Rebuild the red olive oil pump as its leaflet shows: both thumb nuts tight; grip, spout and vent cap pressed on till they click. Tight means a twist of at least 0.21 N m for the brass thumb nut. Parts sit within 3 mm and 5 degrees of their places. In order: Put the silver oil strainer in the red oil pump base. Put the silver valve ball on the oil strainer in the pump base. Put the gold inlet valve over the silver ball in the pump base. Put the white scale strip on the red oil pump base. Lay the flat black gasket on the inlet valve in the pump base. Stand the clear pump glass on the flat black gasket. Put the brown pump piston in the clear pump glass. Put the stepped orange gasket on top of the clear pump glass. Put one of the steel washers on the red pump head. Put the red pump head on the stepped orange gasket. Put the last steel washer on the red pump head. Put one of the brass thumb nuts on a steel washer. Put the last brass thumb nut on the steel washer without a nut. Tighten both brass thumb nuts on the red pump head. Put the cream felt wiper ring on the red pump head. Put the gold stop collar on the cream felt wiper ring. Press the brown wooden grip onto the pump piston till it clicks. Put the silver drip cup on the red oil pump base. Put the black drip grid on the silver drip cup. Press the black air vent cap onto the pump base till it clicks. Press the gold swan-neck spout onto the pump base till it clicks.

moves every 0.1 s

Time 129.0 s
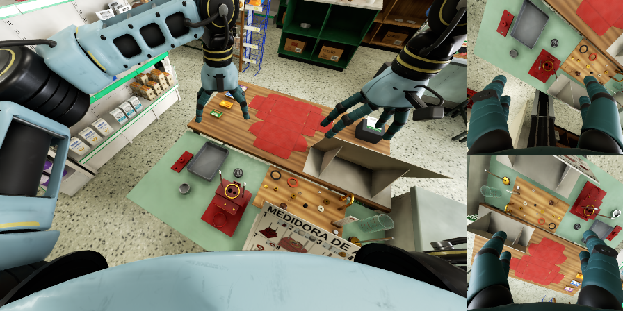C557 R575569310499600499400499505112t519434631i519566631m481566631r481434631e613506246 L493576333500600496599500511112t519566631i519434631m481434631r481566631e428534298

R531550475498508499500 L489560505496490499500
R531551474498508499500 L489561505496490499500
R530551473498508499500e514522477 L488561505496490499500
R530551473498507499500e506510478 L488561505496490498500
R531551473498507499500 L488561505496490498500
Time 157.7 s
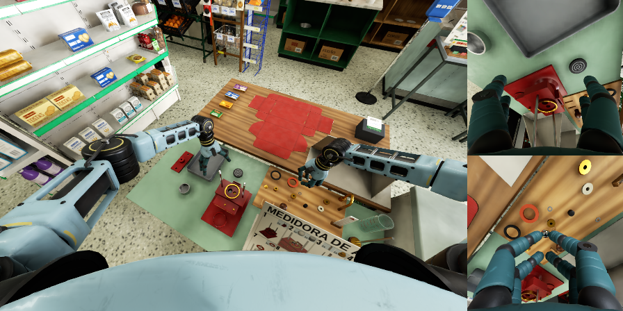C557 R581657320492600498531501405009t519488631i519513631m481508630r481490630e621562266 L479660341515597478583500555112t519566631i519434631m481434631r481566631e431577294

R444464488499523500500m500501500
R443465487499523501500t500502499i500495499r500499500
R442467485499523501500i500496499
R442469484500523501500m500501500
R442472483500523500500t500503499i500495498
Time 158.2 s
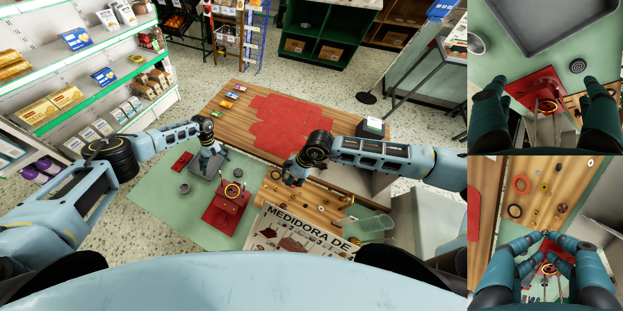C557 R553640314491600501491501400007t519489631i519512631m481509630r481490630e618560272 L479659341515597478583500555112t519566631i519434631m481434631r481566631e431577294

R441474482499523500500t500503499i500495498m500498499r500502499
R440476481499524501500t500499501i500501501m500503501r500499501e471503534
R439478481499524501500
R439482481500524501500
R438487480500523500500
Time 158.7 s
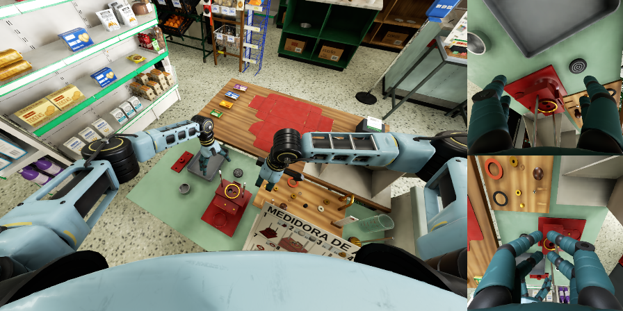C557 R530630307492600504459500409005t519489631i519510631m481511630r481489631e604562287 L479660341515597478583500555112t519566631i519434631m481434631r481566631e431577294

R438494480500523500500i500501500
R437501482500523501500
R440513486500524501500e442519521
R444525490500524501500e443523513
R454539496500523501500e451527504
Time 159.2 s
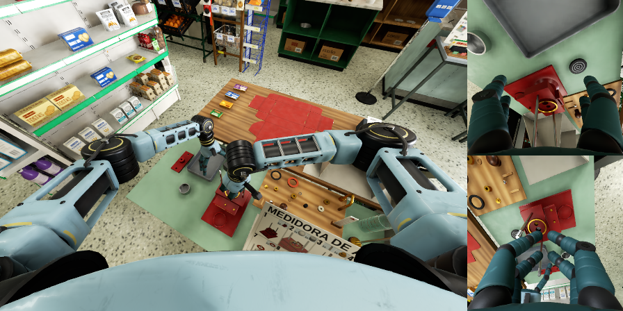C557 R500632299495600506427501432006t519489631i519511631m481512631r481489631e579570298 L480660341515597478583500555112t519566631i519434631m481434631r481566631e431577294

R465550502500522501500e461529497
R478558508501517501500e472528492
R488561512501512501500e480526490
R499558517
R508550520
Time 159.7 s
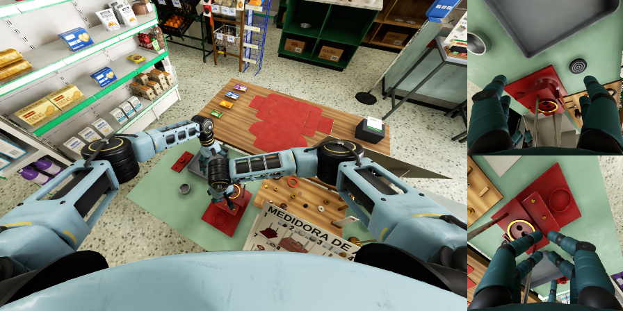C557 R489654302496600507413500451006t519489631i519511631m481512631r481489631e565582296 L480660341515597479583500555112t519566631i519434631m481434631r481566631e431577294

R519535524
R527521526
R529511525
R526507521
R517503513
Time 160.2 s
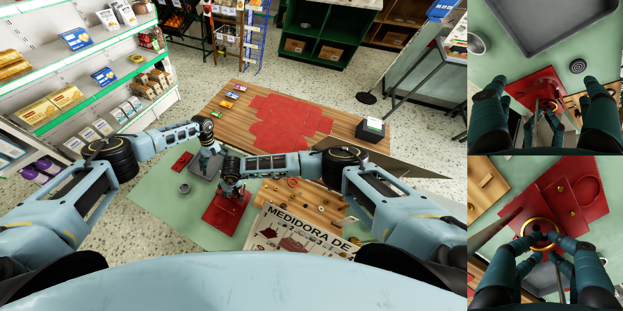C557 R497667313496600508413500452006t519489631i519511631m481512631r481489631e570584294 L480660341515597478583500555112t519566631i519434631m481434631r481566631e431577294

R508501506
hold
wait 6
R501500499
hold
hold
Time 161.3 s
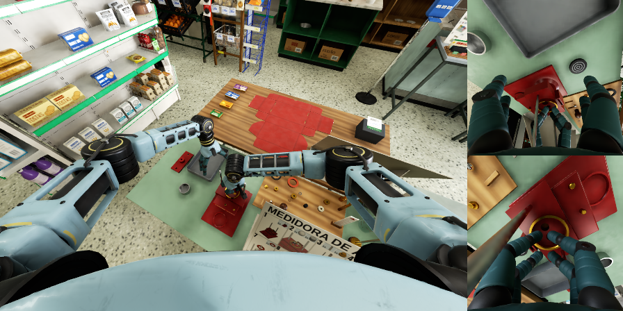C557 R501667315496600508413500452006t519489631i519511631m481512631r481489631e572583294 L480660341515597478583500555112t519566631i519434631m481434631r481566631e431577294

R492497491t500490500i500510500m500509501r500490500
R483493482
R473490473i500508500m500508500
R470486468
R476473466500501500500
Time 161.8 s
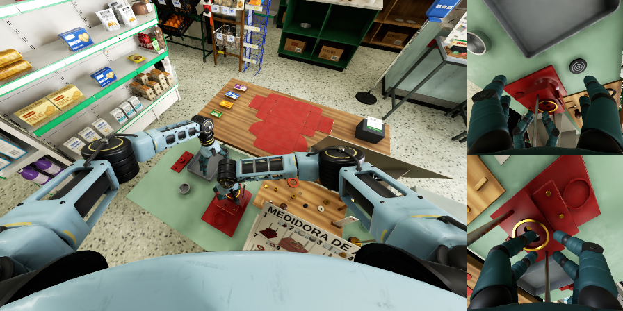C557 R493665308496600508413500452025t519479631i519520631m481520631r481479631e567584294 L480660341515597478583500555112t519566631i519434631m481434631r481566631e431577294

R486457467e497488507
R499445473500502500500e507481510
R508441479e513478510
R518441487499502500500e521475509
R526442495e528475506
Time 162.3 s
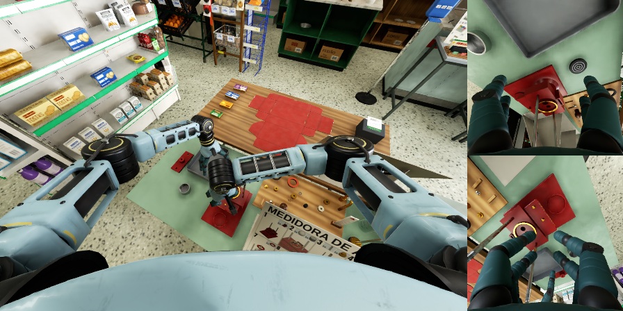C557 R492642297495600509411500454026t519479631i519521631m481521631r481479631e570577297 L480660341515597478583500555112t519566631i519434631m481434631r481566631e431577294

R537450506499502499500
R546460514
R553475521500502499500
R557489524
R558504525500502499500
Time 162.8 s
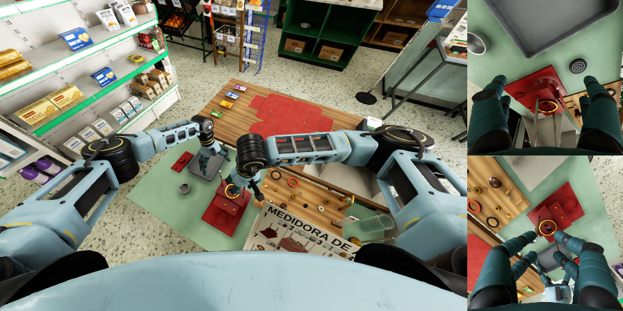C557 R511626303495600508410499456026t519479631i519521631m481521631r481479631e590568294 L480660341515597478583500555112t519566631i519434631m481434631r481566631e431577294

R557517524
R553529520500502499500
R548538517500502499500
R542546512500502499500e521505479
R537551509e514507483
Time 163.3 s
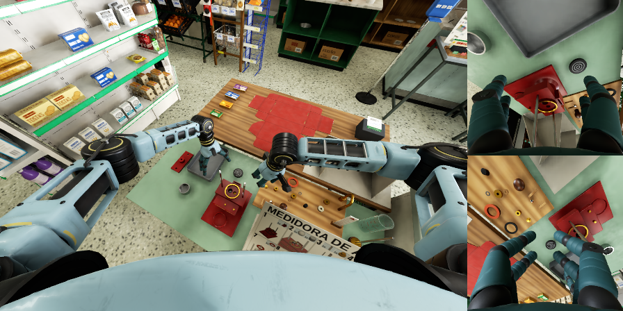C557 R534639312496600508409499458026t519479631i519521631m481521631r481479631e607568283 L479659341515597479583500555112t519566631i519434631m481434631r481566631e431577294

R531556505501502500500
R526559501500502500500
R520561498501502500500
R515561495501502500500
R510561493e488523499
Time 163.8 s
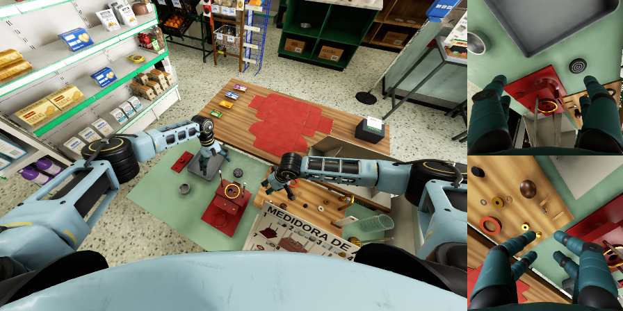C557 R546666314496600508408500461026t519479631i519521631m481521631r481479631e608576278 L479660341515597479583500555112t519566631i519434631m481434631r481566631e431577294

R505558491501502500500
R502548492
R499535493
R498520495
hold
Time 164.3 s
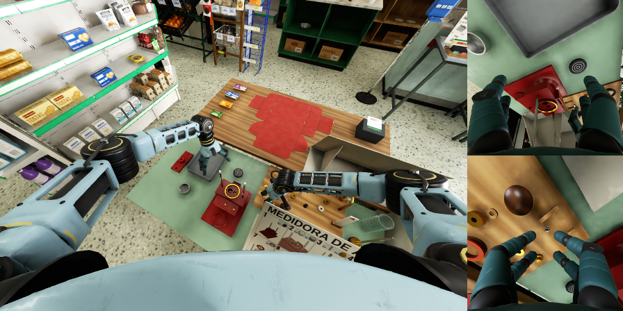C557 R547686311496600508407500462026t519479631i519521631m481521631r481479631e602584277 L479659341515597479583500555112t519566631i519434631m481434631r481566631e431577294

hold
hold
hold
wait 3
R498505500500504500500
R497511502500507500500
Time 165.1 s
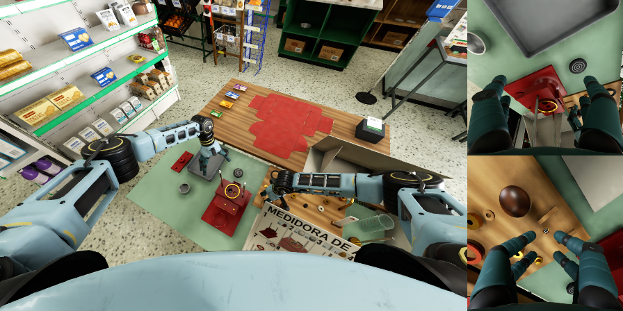C557 R547688311497600508406500465026t519479631i519521631m481521631r481479631e602585277 L479659341515597478583500555112t519566631i519434631m481434631r481566631e431577294

R497516502500506500500
R498516501500504500500
R500511499
hold
R500500499
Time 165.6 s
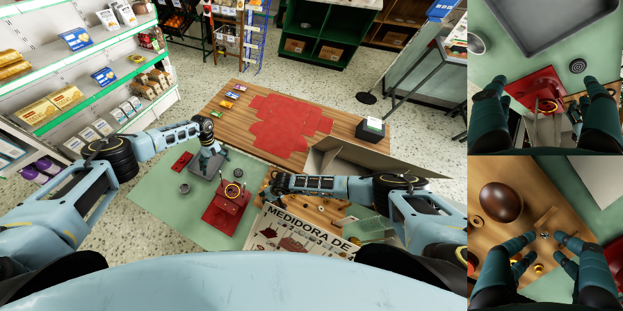C557 R547693312497600508405500469026t519479631i519521631m481521631r481479631e598588277 L480659341515597479583500555112t519566631i519434631m481434631r481566631e431577294

hold
hold
hold
hold
hold
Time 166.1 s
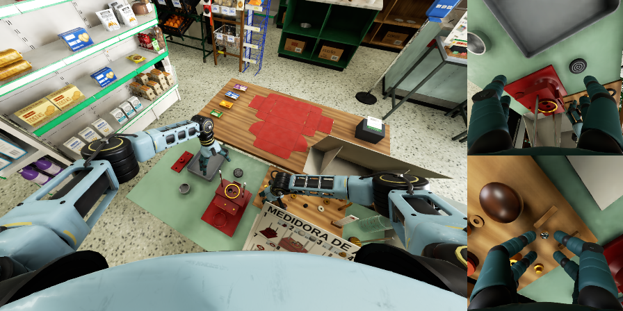C557 R547693312497600508405500469025t519479631i519521631m481521631r481479631e598588277 L480659341515597478583500555112t519566631i519434631m481434631r481566631e431577294

Rt500505500i500495500m500495500r500505500
hold
Rt500505500i500495500r500505500
Rt500505500i500495500m500495500r500505500
Rt500505500i500495500m500495500r500505500
Rt500502500i500498500m500498500r500502500
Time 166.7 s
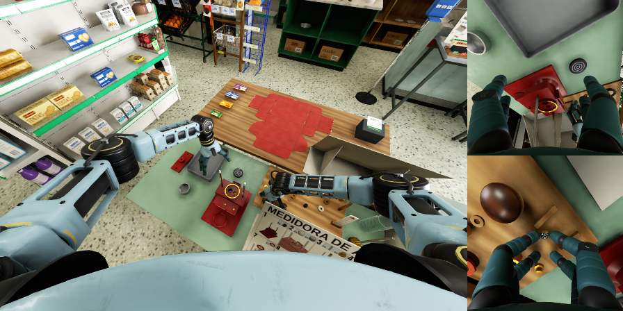C557 R547693312497600508405500469012t519486631i519514631m481514631r481486631e598588277 L479659341515597478583500555112t519566631i519434631m481434631r481566631e431577294

Rt500504498i500494498m500495498r500505498
Rt500506497i500491496m500493497r500508497
Rt500504498i500494497m500495498r500505498
R500500499500499500500t500500501i500499500m500501501r500499501
Rt500497501i500502501m500506502r500493502
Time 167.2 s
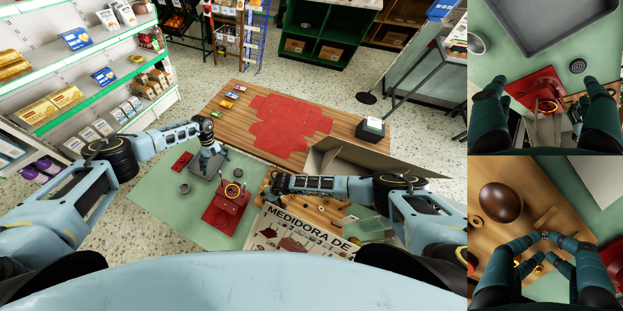C557 R547693312497600508405500469010t519487631i519513631m481509629r481492629e598588277 L480659341515597478583500555112t519566631i519434631m481434631r481566631e431577294

Rt500495501i500505501m500508502r500491502
R500499499t500493500i500507500m500509501r500491501
R500493500501501500500t500492500i500509500m500508501r500492501
R500487500t500493500r500495500
R500483500t500498500i500502500m500503500
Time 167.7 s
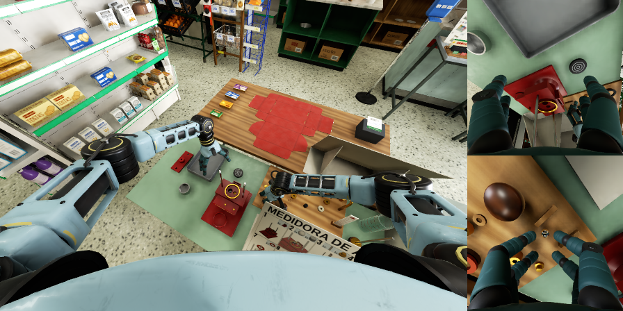C557 R547691312497600509405500469027t519478631i519522631m481519631r481480631e600587277 L479659341515597478583500555112t519566631i519434631m481434631r481566631e431577294

R499484499
R499489499
Rt500501500
hold
hold
hold
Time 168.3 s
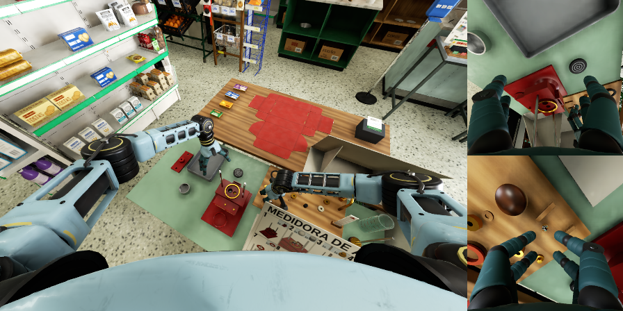C557 R547686312497600509405500469026t519479631i519521631m481521631r481479631e601585277 L479659341515597478583500555112t519566631i519434631m481434631r481566631e431577294

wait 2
R500506499e495501504
R500512498
R500516499
R500515498
R500510498
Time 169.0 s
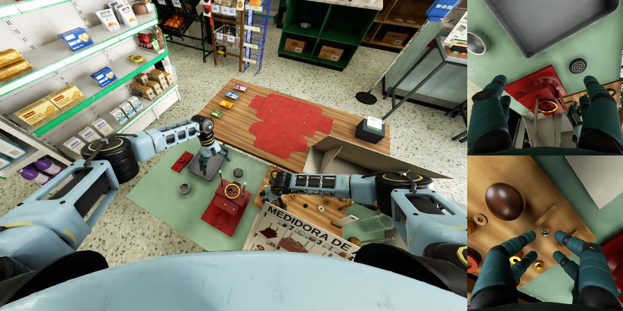C557 R547692312497600509405500469026t519479631i519521631m481521631r481479631e599587277 L479659341515597478583500555112t519566631i519434631m481434631r481566631e431577294

hold
hold
hold
hold
hold
hold
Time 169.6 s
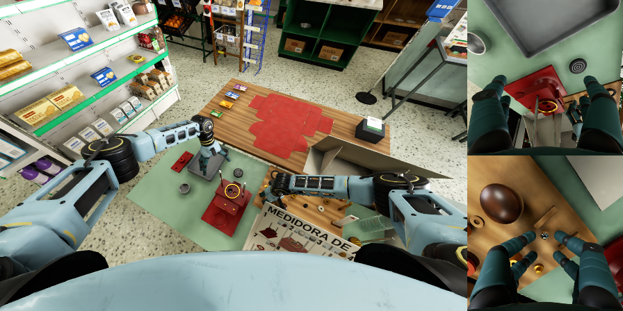C557 R547693311497600509405500469026t519479631i519521631m481521631r481479631e599588277 L480659341515597478583500555112t519566631i519434631m481434631r481566631e431577294

Rt500505500i500495500m500495500r500505500
hold
Rt500505500i500495500m500495500r500505500
Rt500505500i500495500m500495500r500505500
Rt500505500i500495500m500495500r500505500
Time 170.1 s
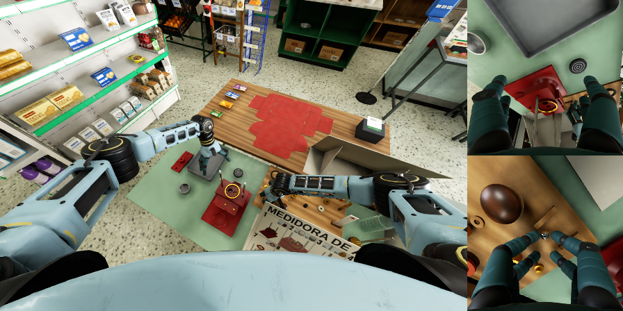C557 R547693311497600509405500469015t519485631i519516631m481515631r481485631e599588277 L479659341515597478583500555112t519566631i519434631m481434631r481566631e431577294

Rt500501500i500498500m500499500r500501500
Rt500504499i500493498m500494498r500506498
Rt500506498i500491497m500492497r500508497
hold
R499500499500499500500i500492497m500495498r500505498
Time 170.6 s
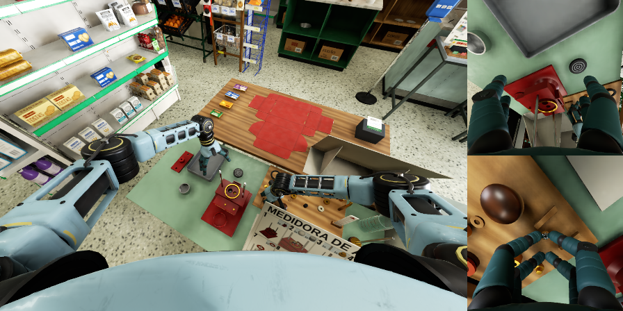C557 R547693311497600509405500469009t519488631i519513631m481507629r481493629e599588277 L479659341515597478583500555112t519566631i519434631m481434631r481566631e431577294

Rm500497499r500503499
hold
R500499500i500492497
R500496500500501500500
R500493500i500493498m500499500r500501500
R499490499t500503499i500495499m500501501r500499501
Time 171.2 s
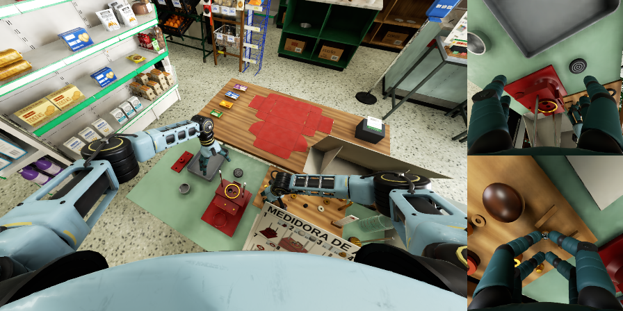C557 R547692312497600508405500469009t519488631i519513631m481507629r481493629e599587277 L479659341515597478583500555112t519566631i519434631m481434631r481566631e431577294

R499491498
R499494499
R500497499i500494498
hold
hold
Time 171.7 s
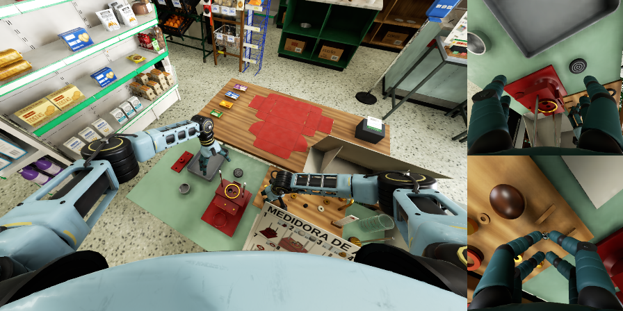C557 R547689312497600508405500469010t519488631i519514631m481508630r481492630e600586277 L479659341515597478583500555112t519566631i519434631m481434631r481566631e431577294

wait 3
R499493502500496500500 L497499494500495500500
R497487506500491500500 L494499490500490500500
R493481511500485500500 L491499485500485500500
R488479515500482500500 L489499481500482500500
R483479517500480500500 L487499478500480500500
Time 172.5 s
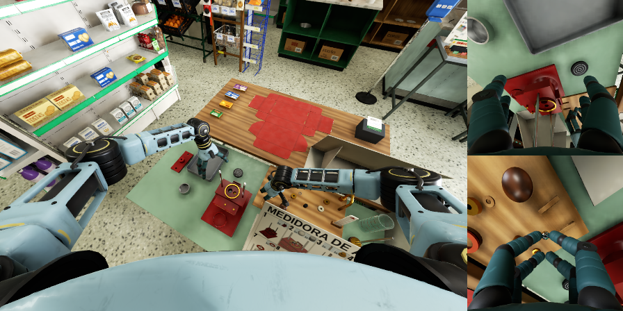C557 R545684315496600508411500455010t519488631i519514631m481508630r481492630e600583279 L477659337518597482573500568112t519566631i519434631m481434631r481566631e422576292

R480480518500479500500 L487499477500478500500
R477481517501478500500e485491518 L487499477499478500500
R476482517501478500500 L488499478499478500500
R474483516500478500500 L488499478499478499500
R473484515500479500500 L488499478500478499500
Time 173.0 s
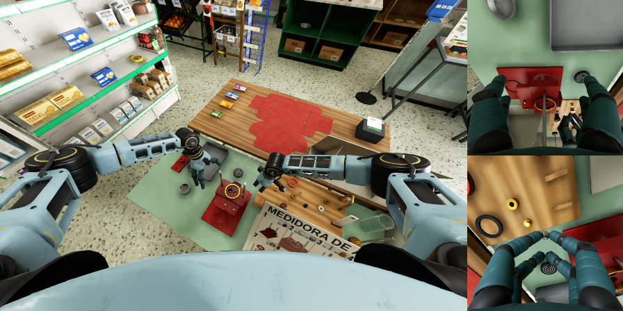C557 R535676323493600506430500428010t519488631i519514631m481508630r481492630e594580287 L472659327523597489546500589112t519566631i519434631m481434631r481566631e408575285

R472485513500479500500 L487499477499478500500
R472486512501479500500 L487499477499479500500
R471487511501478500500 L488499478499479500500
R470487509501478500500 L490499480500481500500
R469487507500478500500 L492499483500484500500
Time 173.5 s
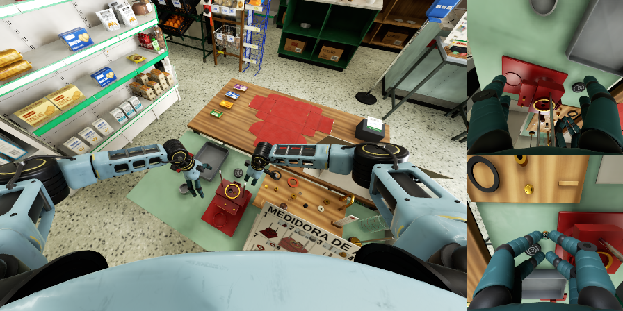C557 R522670329492600504458500409010t519488631i519514631m481508630r481492630e585578293 L467659318525597497514499599112t519566631i519434631m481434631r481566631e397574277

R469488505500479500500 L494500487499488500500
R468489503500479500500 L497500492499493500500
R468490499501479500500
R469491494501479500500
R471494489501479500500
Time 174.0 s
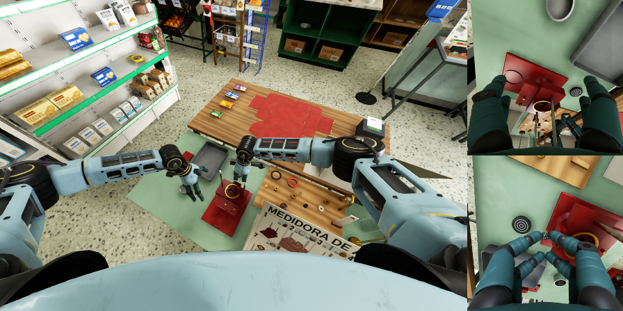C557 R509666330491600501487500401010t519488631i519514631m481508630r481492630e574577297 L465659315526597499503500600112t519566631i519434631m481434631r481566631e395574274

R476498481500483501500
R482501474500488501500
R488504468500493501500
R493506465500497500500e499502499
R495506466
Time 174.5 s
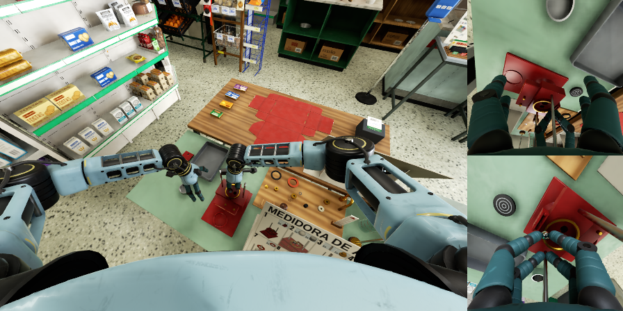C557 R499666319491600500509501400010t519488631i519514631m481508630r481492630e570578297 L465659315526597499503500600112t519566631i519434631m481434631r481566631e395574274

R496505470
R498503481
hold
R501500497
hold
hold
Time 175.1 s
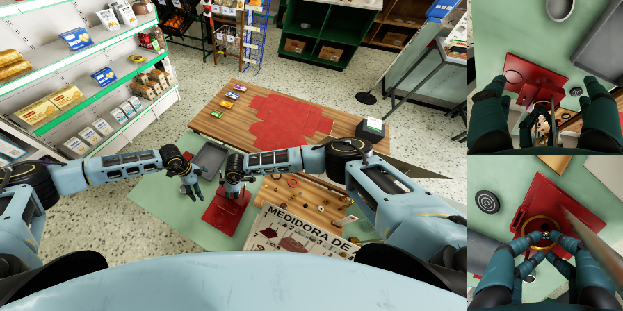C557 R498668311491600499508500400010t519488631i519514631m481508630r481492630e571579296 L465659315526597499503500600112t519566631i519434631m481434631r481566631e395574275

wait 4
L501500499
L502500499
hold
hold
hold
R501502499
R501505499
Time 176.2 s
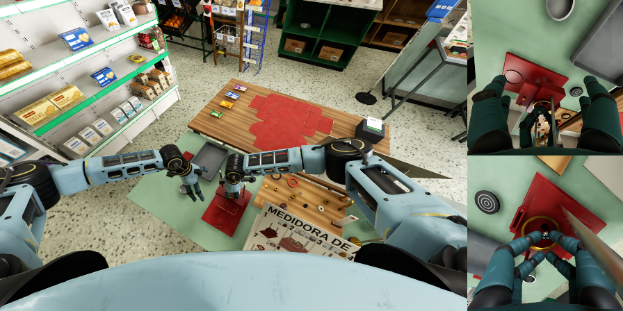C557 R498668311491600499508500400010t519488631i519514631m481508630r481492630e571579296 L465659315526597499503500600112t519566631i519434631m481434631r481566631e395574275

R502508500
R502507500
hold
R501502499
hold
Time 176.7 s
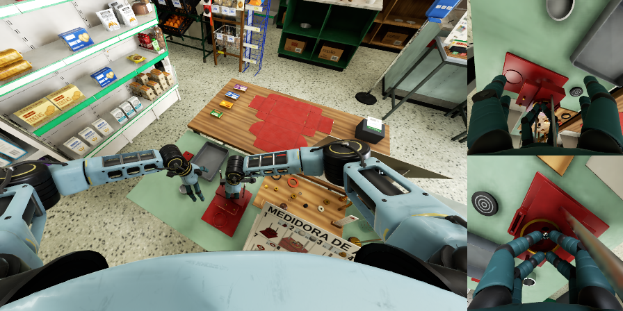C557 R499671311491600499508500400010t519488631i519514631m481508630r481492630e570581296 L465659315526597499503500600112t519566631i519434631m481434631r481566631e395574275

hold
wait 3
Rt500501500i500497499
Rt500501500i500501500
Rt500498500i500502500m500502500r500498500
Rt500496500i500504500m500505500r500495500
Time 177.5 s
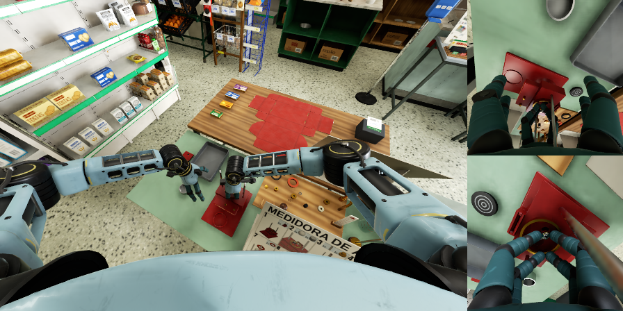C557 R499671311491600499508500400012t519487631i519515632m481508630r481492630e570581296 L465659315526597499503500600112t519566631i519434631m481434631r481566631e395574275

hold
Rm500506501r500494501
Rm500505501
Ri500500499r500496501
hold
